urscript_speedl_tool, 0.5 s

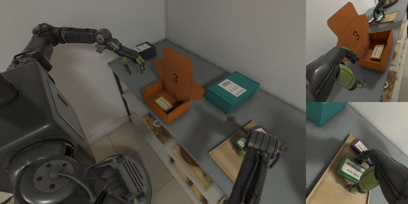R 349 583 233, -1 100 1, 86 0 51, 71, tips 15 4 125, 24 90 126, 6 90 126, -10 40 66, -22 39 59. L -124 453 615, 19 97 -17, -97 21 14, 57, tips 15 -11 125, 24 -83 126, 6 -83 125, -10 -40 66, -22 -40 59. Base. Camera 1428, -5 75 65, 100 7 0

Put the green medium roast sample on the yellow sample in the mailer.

speedl(in_tool([0.001, 0.000, 0.007, 0.00, 0.00, 0.00]), a=5) # right
rq_move(98) # right
set_thumb([0.000, 0.016, 0.000]) # right
set_index([0.000, -0.017, 0.000]) # right
set_middle([-0.001, -0.021, -0.001]) # right
set_ring([0.000, 0.000, 0.000]) # right
set_little([0.000, 0.000, 0.000]) # right
speedl(in_tool([0.000, 0.000, 0.000, 0.00, 0.00, 0.00]), a=5) # left
rq_move(103) # left
set_thumb([0.000, 0.000, 0.000]) # left
set_index([0.000, 0.000, 0.000]) # left
set_middle([0.000, 0.000, 0.000]) # left
set_ring([0.000, 0.000, 0.000]) # left
set_little([0.000, 0.000, 0.000]) # left
set_base([0.000, 0.000, 0.000])
